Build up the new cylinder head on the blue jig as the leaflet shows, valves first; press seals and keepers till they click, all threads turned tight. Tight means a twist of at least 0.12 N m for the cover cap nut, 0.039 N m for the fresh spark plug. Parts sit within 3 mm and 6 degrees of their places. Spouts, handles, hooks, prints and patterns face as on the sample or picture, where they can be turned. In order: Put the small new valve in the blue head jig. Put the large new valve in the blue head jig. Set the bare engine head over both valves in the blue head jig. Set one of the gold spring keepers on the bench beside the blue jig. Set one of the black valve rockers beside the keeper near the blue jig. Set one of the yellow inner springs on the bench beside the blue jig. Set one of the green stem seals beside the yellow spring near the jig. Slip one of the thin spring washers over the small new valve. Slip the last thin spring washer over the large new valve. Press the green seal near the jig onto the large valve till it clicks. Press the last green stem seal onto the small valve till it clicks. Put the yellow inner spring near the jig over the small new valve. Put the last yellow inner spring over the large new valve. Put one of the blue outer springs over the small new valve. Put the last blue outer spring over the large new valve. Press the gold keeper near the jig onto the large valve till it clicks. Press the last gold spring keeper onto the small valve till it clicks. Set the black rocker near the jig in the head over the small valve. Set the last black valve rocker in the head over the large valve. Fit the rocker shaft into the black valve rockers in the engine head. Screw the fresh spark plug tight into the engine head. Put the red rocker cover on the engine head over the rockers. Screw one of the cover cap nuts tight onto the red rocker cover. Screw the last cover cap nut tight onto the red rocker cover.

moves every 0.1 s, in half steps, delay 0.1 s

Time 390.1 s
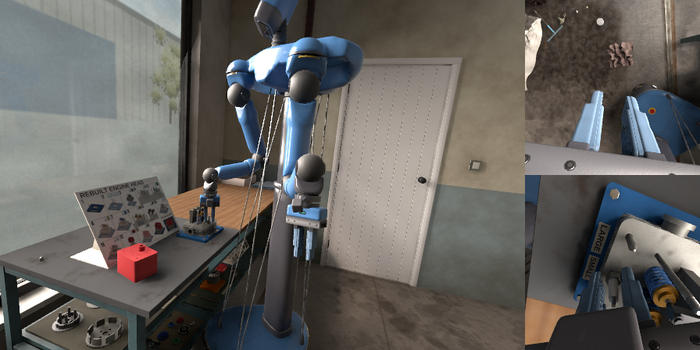C509 R442612546501600500405501468022e500534597 L534575401501598482420511559024e535545487

R500500500498392500500
R500500500500394502500
R500500500500408502500
R500498502500428500500
R500498502500456500500
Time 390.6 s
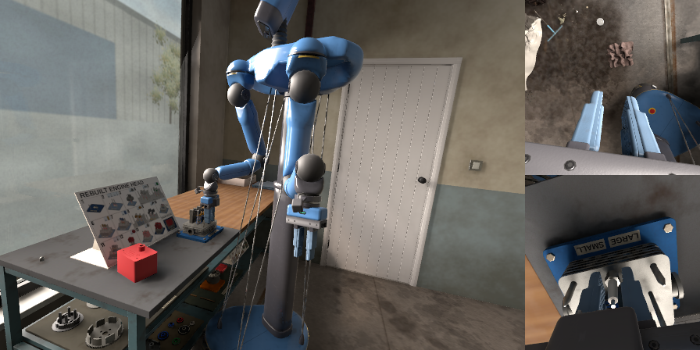C509 R442612546500600500470500405022e500534597 L534575401501598482420511559024e535545487

R500500500500478500500
hold
hold
hold
R500500500500500500490
hold
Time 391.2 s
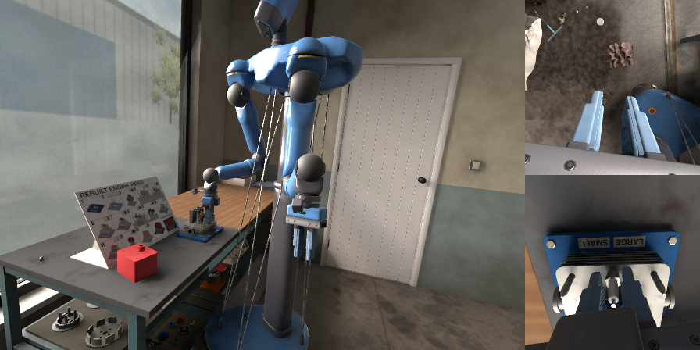C509 R442612546500600500485500401022e500534597 L534575401501598482420511559024e535545487

hold
hold
R500498500500516500500
R500498500500540500500
R500498500500566500500
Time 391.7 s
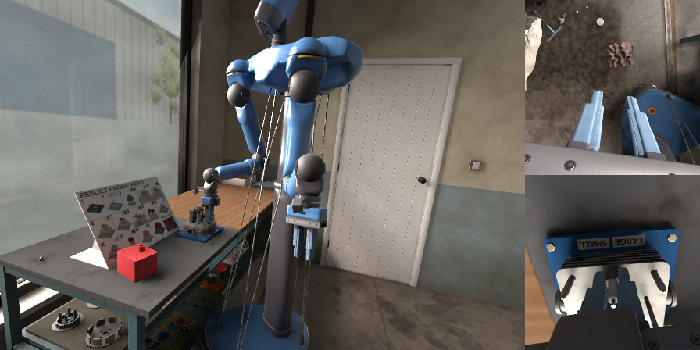C509 R442612546500600500476500403014e500534597 L534575401501598482420511559024e535545487

R500498500500590500500
R500498500500602500500
R500498500500604500500
R500498500500606500500
R500498500500606500500
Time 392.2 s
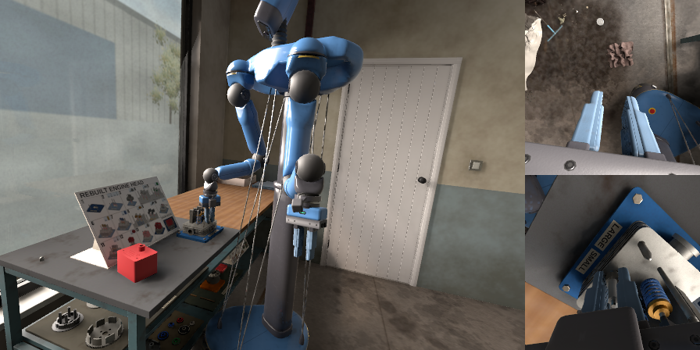C509 R442612546500600500410500456014e500534597 L534575401501598482420511559024e535545487

R500498500500606500500
R500498500500606500500
R500498500500604500500
R500498500500606500500
R500498500500606500500
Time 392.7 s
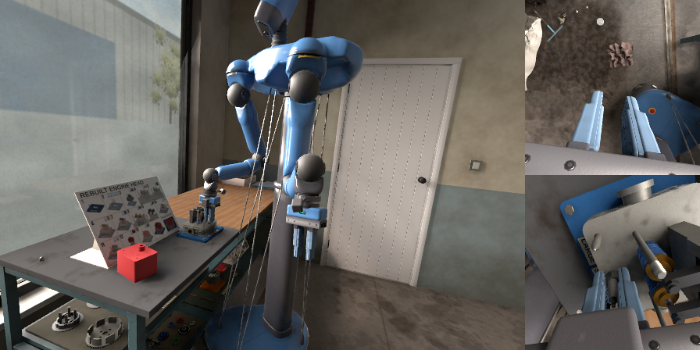C509 R442612546500600500415500552014e500534597 L534575401501598482420511559024e535545487

R502498500500606500500
R502498500500606500500
R502498500500606500500
R502498500500604500500
R502498500500606500500
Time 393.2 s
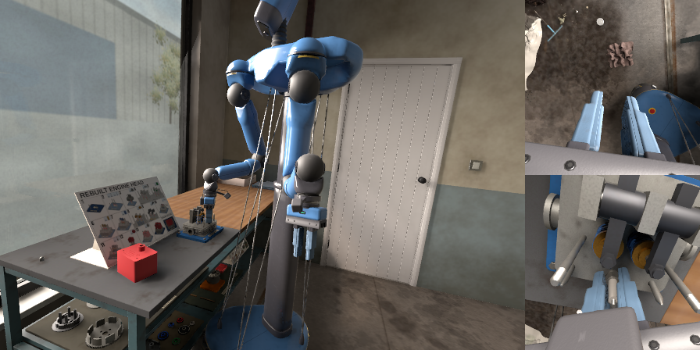C509 R442612546500600500498500600014e500534597 L534575401501598482420511559024e535545487

R502498500500606500500
R502498500500606498500
R502498500500606500500
R502498500500606500500
R500498500500606500500
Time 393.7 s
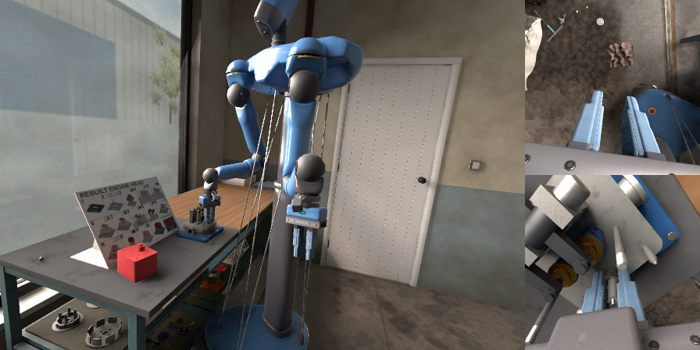C509 R442612546500600500583500556016e500534597 L534575401501598482420511559024e535545487

R500498500500606500500
R500498500500606500500
R500498500500606500500
R500498502500594500500
R502498502500574500500
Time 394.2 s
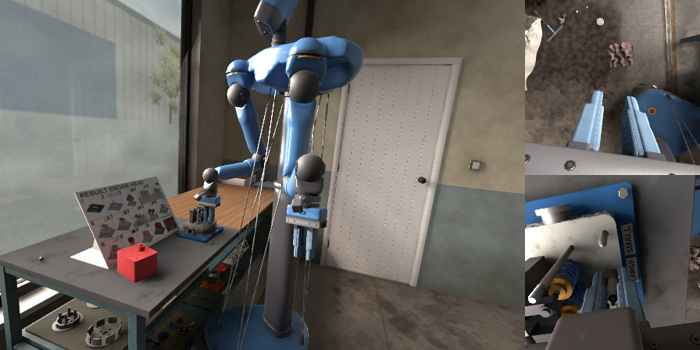C509 R442612546501600500592499462016e500534597 L534575401501598482420511559024e535545487

R502498500500548500500
hold
hold
R502500500500502500500
hold
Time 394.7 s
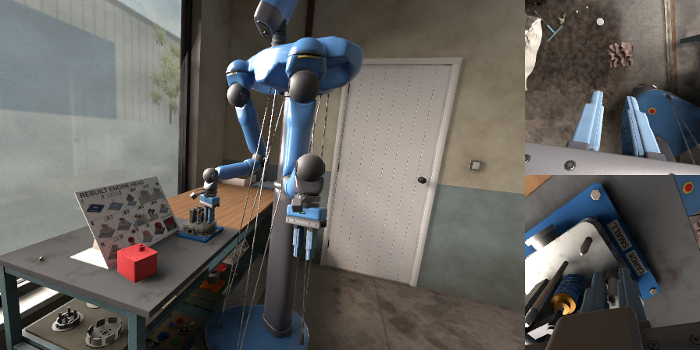C509 R442612546500600500578500437016e500534597 L534575401501598482420511559024e535545487

hold
R502500500500500500510
R502500500500500500508
hold
hold
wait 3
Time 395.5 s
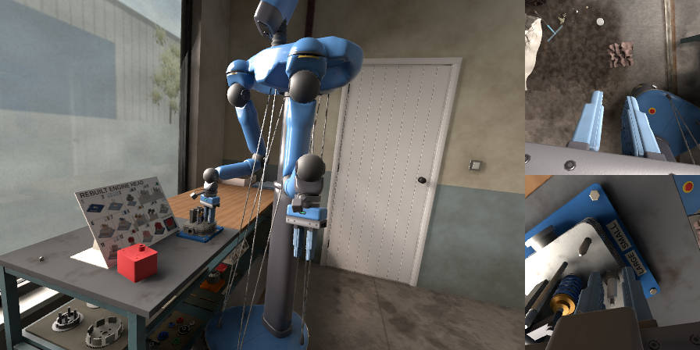C509 R443612546500600500578500437024e500534597 L534575401501598482420511559024e535545487

hold
hold
hold
R498500500
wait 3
R500484500
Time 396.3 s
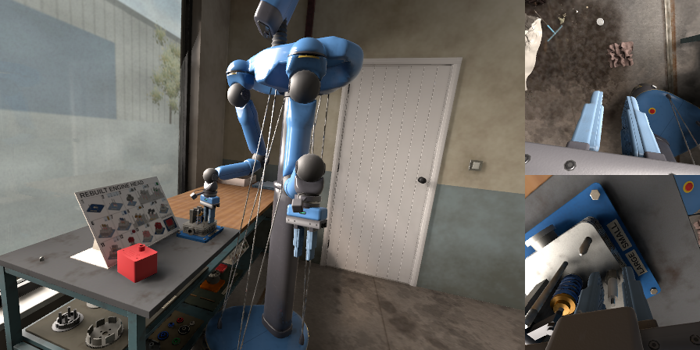C509 R442612546500600500578500437024e500534597 L534575401501598482420511559024e535545487

R500464500500500500513
R500440502
R502426498500498500500
R503436483500486498500
R503458469502472498500
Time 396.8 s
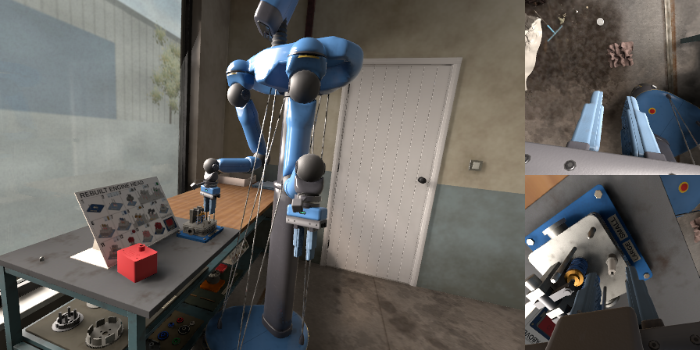C509 R442598545500600500579500439037e502533598 L534575401501598482420511559024e535545487

R502478461502466498500
R503490457502464498500
R503496457500462498500
R505498457500460498500
R505500457502462498500
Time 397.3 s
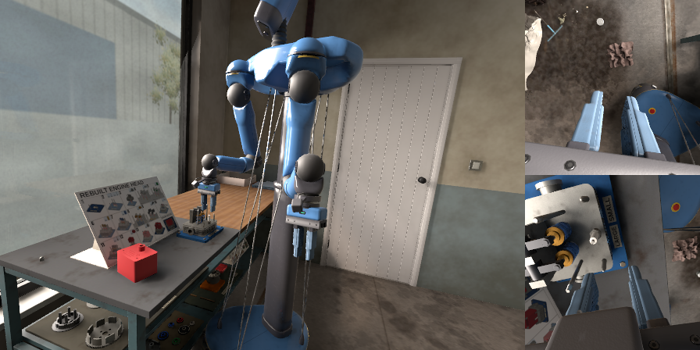C509 R443594534502600501595499468037e491537599 L534575401501598482420511559024e535545487

R505500457500462498500
R503500457500462498500
R499500458500462498500
R497500458500464498500
R495500458500464498500
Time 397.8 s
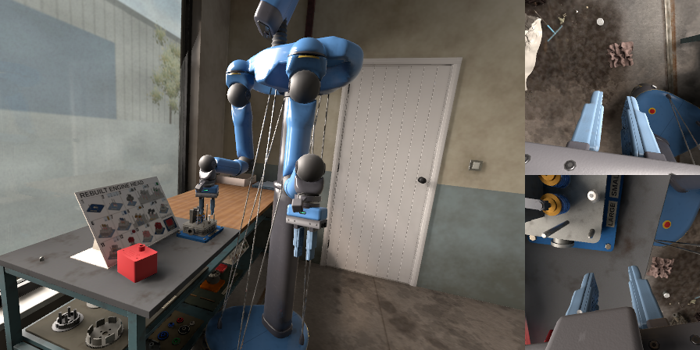C509 R444594522503600502600497504037e481541592 L534575401501598482420511559024e535545487

R491500459500462498500
R489500459500462498500
R487500459500462498500
R483500460500462498500
R482500460500462498500
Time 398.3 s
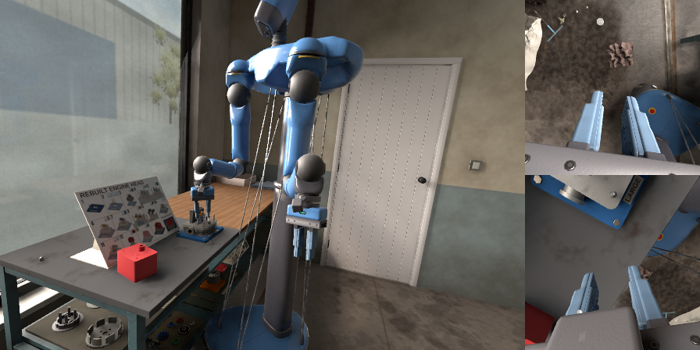C509 R441594511503600503592496539037e474544582 L534575401501598482420511559024e535545487

R480500463500464498500
R478500465500464498500
R476500465499462496500
R474500466499462496500
R472500466500462498500
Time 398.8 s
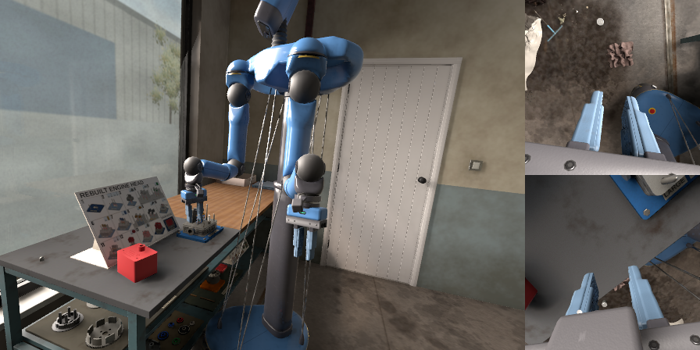C509 R435595501505600505572493569037e469545570 L534575401501598482420511559024e535545487

R472500466500462498500
R473500468500462498500
R473500468499462496500
R473500468499464496500
R473500468497464496500
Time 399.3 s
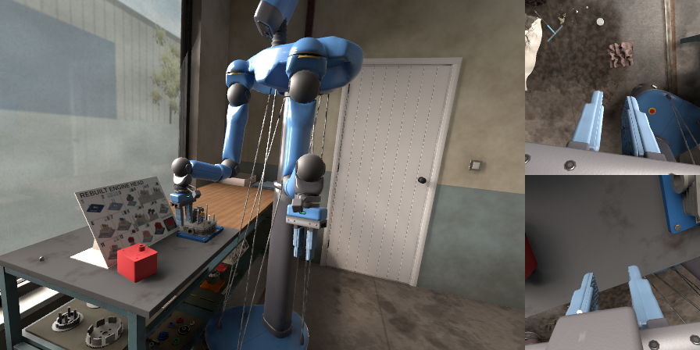C509 R428595492506600506542492590037e463545559 L534575401501598482420511559024e535545487

R471500468498462498500
R471500468500462498500
R473500468499462496500
R473500468497462496500
R472500466497462496500
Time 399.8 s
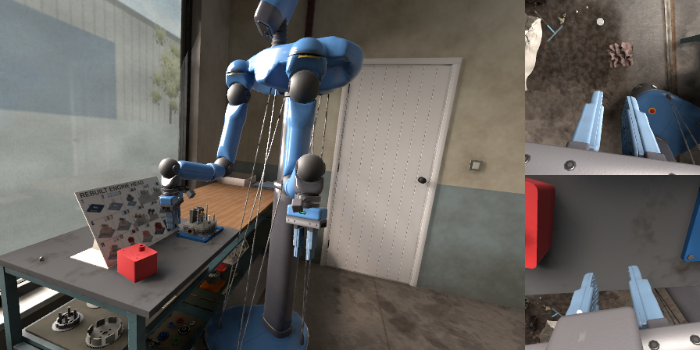C509 R420595483507599507507492599037e456542548 L534575401501598482420511559024e535545487

R474500466499464496500
R475500468499464496500
R475500468497462496500
R475500468497462496500
R474500466497462496500
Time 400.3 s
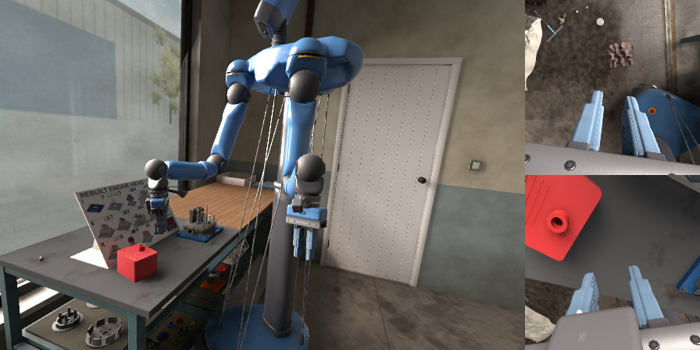C509 R413595474508599508472494596037e450538538 L534575401501598482420511559024e535545487

R474500466497462496500
R474500466497464496500
R475500468497464496500
R475504468497464496500
R479506471499466496500
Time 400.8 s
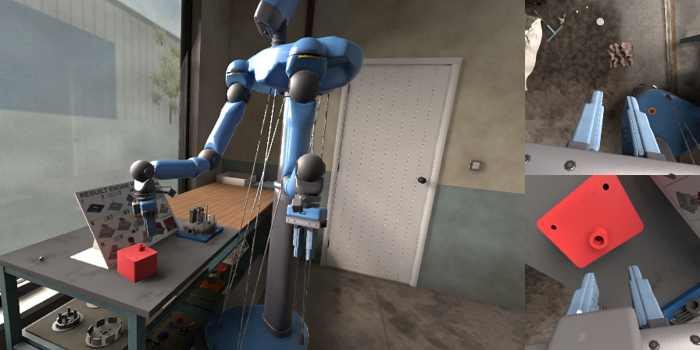C509 R405596464509599509440498580037e443532528 L534575401501598482420511559024e535545487

R482510475499472496500
R484512478498478498500
R490516485498488498500
R494518491
R497512496
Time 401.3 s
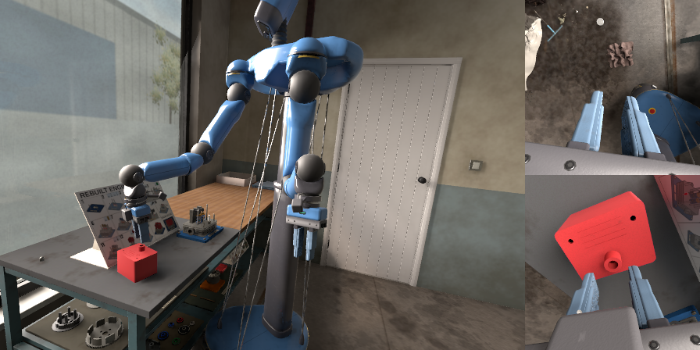C509 R401600459510599510425500566037e437525519 L534575401501598482420511559024e535545487

hold
hold
hold
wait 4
R500512502
R498526502500500502500
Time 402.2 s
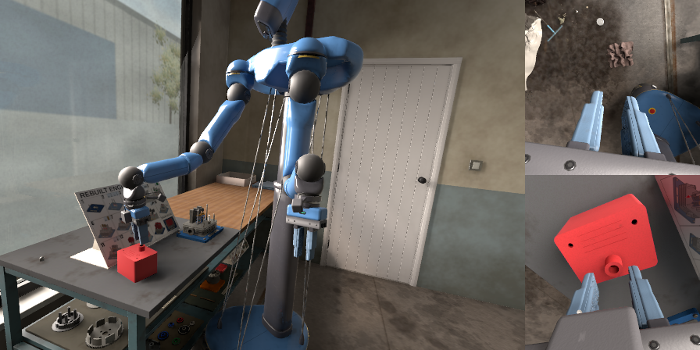C509 R401601458510599510425501566037e437524518 L534575401501598482420511559024e535545487

R498528500
R500524498
R500520500
R500516502
hold
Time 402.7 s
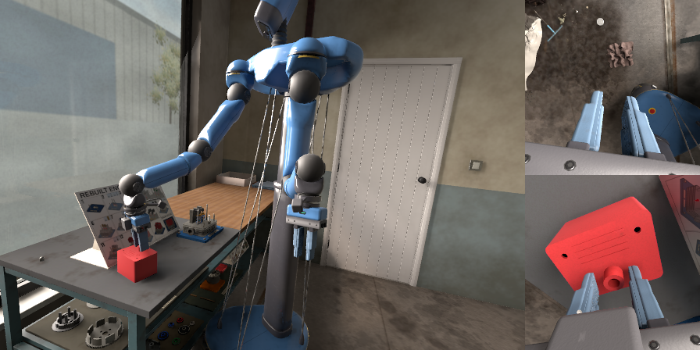C509 R401608458509599510425500566037e435521516 L534575401501598482420511559024e535545487

hold
hold
R500500500500500500463
hold
hold
hold
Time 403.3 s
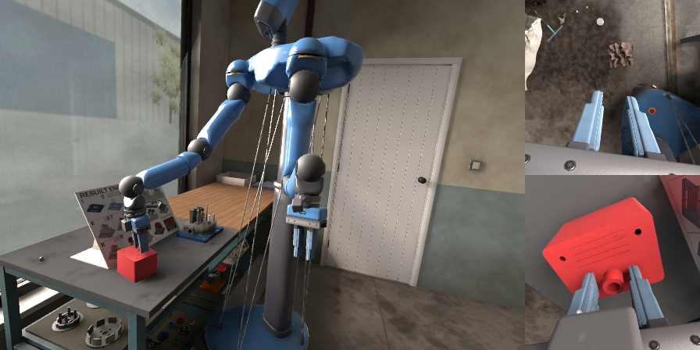C509 R401609459509599510425500566037e435521515 L534575401501598482420511559024e535545487

hold
hold
hold
hold
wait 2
R500488502
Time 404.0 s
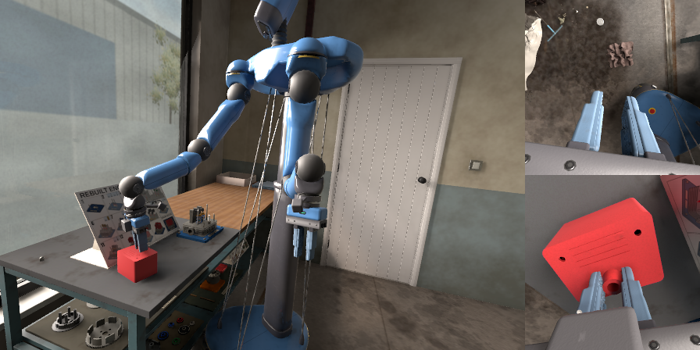C509 R401609458509599510425500566022e435521515 L534575401501598482420511559024e535545487

R501476504500496500500
R501462506500488500500
R504452514500478500500
R508448527500472500500
R513452541500468502500
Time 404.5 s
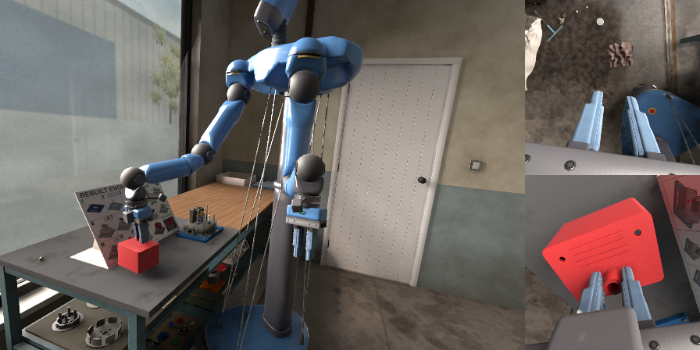C509 R401600461508599511418500557022e438525520 L534575401501598482420511559024e535545487

R514456552496466503500
R515460558494466503500
R514464563495466505500
R514466563495466507500
R512468561493466509500
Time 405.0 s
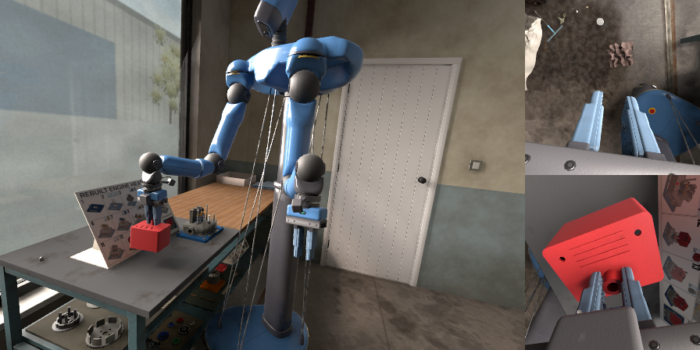C509 R405589476501600509404498528022e447537536 L534575401501598482420511559024e535545487

R509466559493466509500
R511466557495466509500
R511466555496466511500
R509466555496466513500
R509466555496468513500
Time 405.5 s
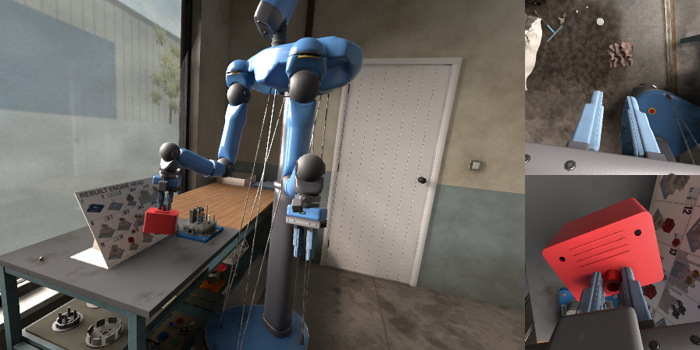C509 R408580492490599502401490495022e457543553 L534575401501598482420511559024e535545487

R507466558498468512500
R509466557500466512500
R511468559504466510500
R510470561506468509500
R510472563507468507500
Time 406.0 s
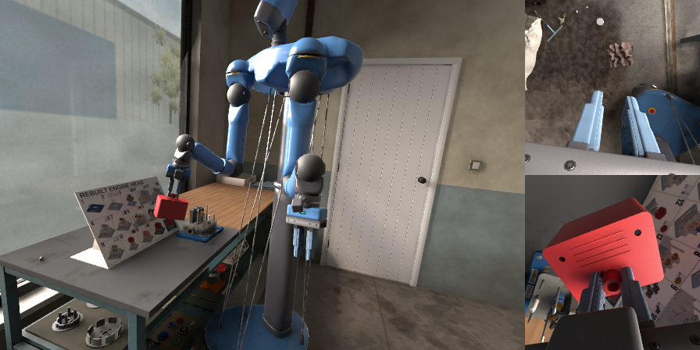C509 R411571508479598496409479465022e467545567 L534575401501598482420511559024e535545487

R514474565509468507500
R516480564509468507500
R517486566511466504500
R517490568514466500500
R519496568515468495500
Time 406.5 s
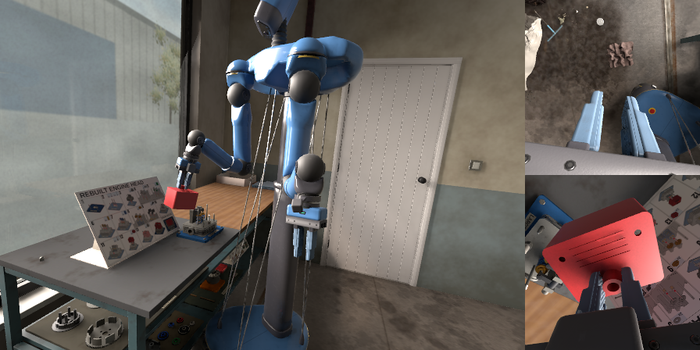C509 R415566526476597498426480436022e477544579 L534575401501598482420511559024e535545487

R521502566515468494500
R523508565515466492500
R522510561513470492500
R521510553509476492500
R517508546507482491500
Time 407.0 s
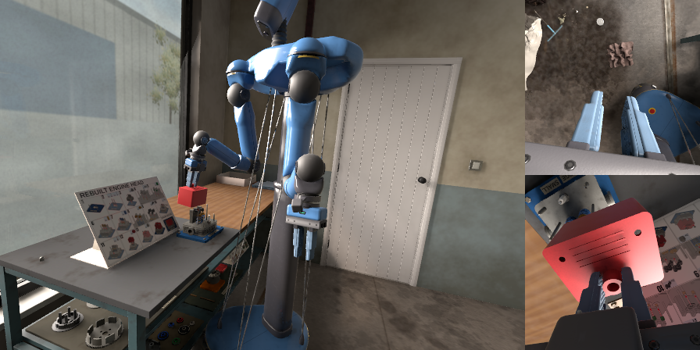C509 R420568543482598504447494415022e489541585 L534575401501598482420511559024e535545487

R514508538507488491500
R510506527505494493500
R507504517
R504502510
hold
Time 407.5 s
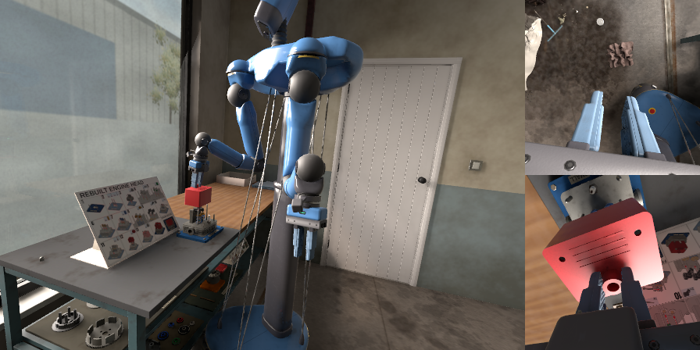C509 R423570551487599506454500411022e496539584 L534575401501598482420511559024e535545487

hold
hold
R498512502500500498500
R498528502499498496500
R500538502
R500544500
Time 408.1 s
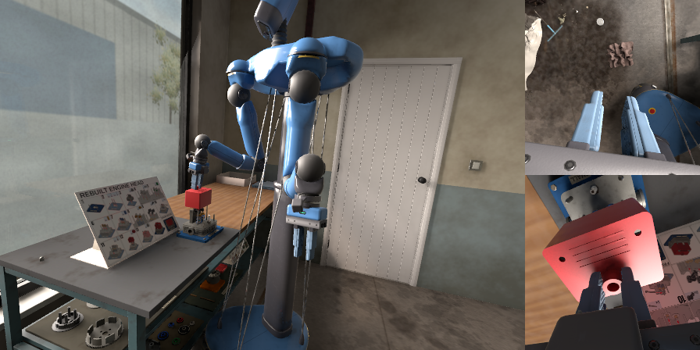C509 R423573552489599506454500411022e497539584 L534575401501598482420511559024e535545487

R500546500
R500544500
R502542500
R502540500
R500530500
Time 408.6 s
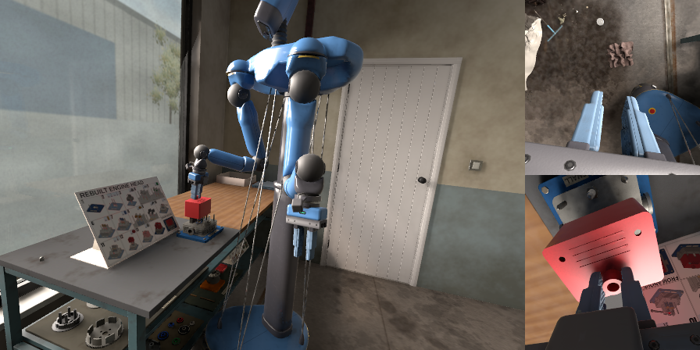C509 R423586552489599506455500411022e500538585 L534575401501598482420511559024e535545487

R500518500
R500506500
R500500500
hold
hold
R500502500
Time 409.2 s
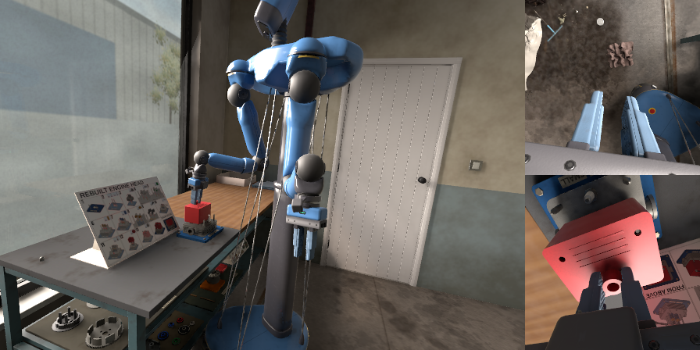C509 R423591552489599506455500411022e500537585 L534575401501598482420511559024e535545487

R500506500
R500508500
R502508500
R500508500
R500508500
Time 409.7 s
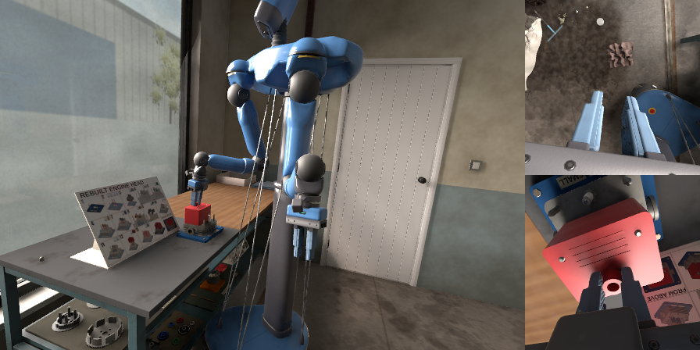C509 R423594552489599506455500411022e500537585 L534575401501598482420511559024e535545487

hold
hold
hold
R502502502500500498510
hold
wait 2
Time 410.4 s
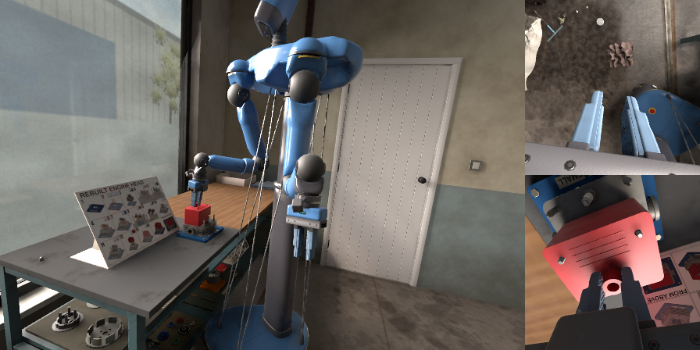C509 R423595552488599506455500411027e501537585 L534575401501598482420511559024e535545487

R500500500
hold
hold
hold
R500488500
R500476500
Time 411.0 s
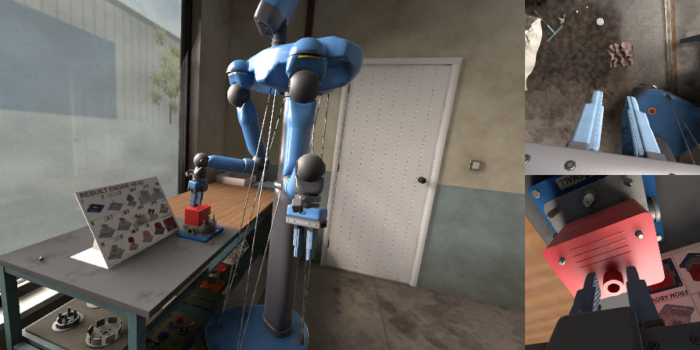C509 R423595552489599506455500411032e501537585 L534575401501598482420511559024e535545487

R500466500
R500462500
R498468500
R500480500
R500490500
